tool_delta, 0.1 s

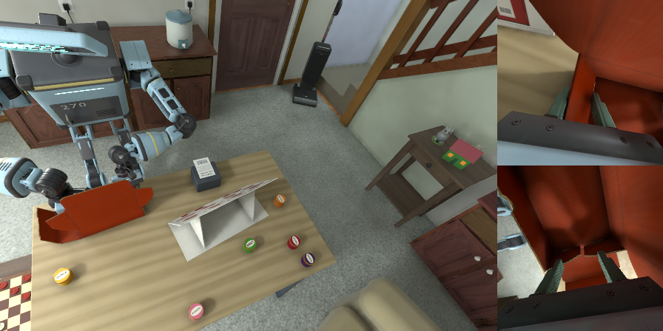R -524 995 473, -1 100 0, 43 1 -90, 64. L -325 1026 564, 29 82 -50, -86 0 -51, 41. Base. Camera 1075, 13 78 62, 99 -17 0

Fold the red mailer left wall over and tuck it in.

R499500514500500500501 L499492505510499507490 B500500500
